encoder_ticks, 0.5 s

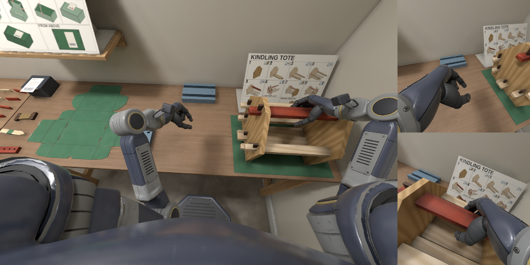R joints 76 41 -46 103 61 -93 1, 450 -348 1080, 0 34 -94, 100 2 0, 43, tips 15 17 124, 21 78 125, 4 72 125, -12 69 122, -28 78 110. L joints 103 -19 -100 128 17 -94 10, 405 57 1071, 0 -60 -80, -100 0 0, 8, tips 15 -30 124, 15 -63 125, 6 -44 74, -10 -40 66, -21 -39 59. Torso joints 690. Base. Head 4 60. Camera 99 3 1534, 50 3 -87, 6 -100 0
2909,2513,1524,3220,2742,993,2063,43,15,17,124,21,78,125,4,72,125,-12,69,122,-28,78,110,3225,1834,914,3507,2237,974,2167,8,15,-30,124,15,-63,125,6,-44,74,-10,-40,66,-21,-39,59,690,0,0,2048,2088,2731

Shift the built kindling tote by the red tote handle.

2907,2514,1525,3219,2742,991,2065,59,15,10,124,21,84,125,4,82,125,-12,83,122,-27,86,110,3226,1833,913,3507,2236,973,2166,8,15,-31,124,15,-63,125,6,-44,74,-10,-40,65,-21,-39,59,690,0,0,2048,2086,2730
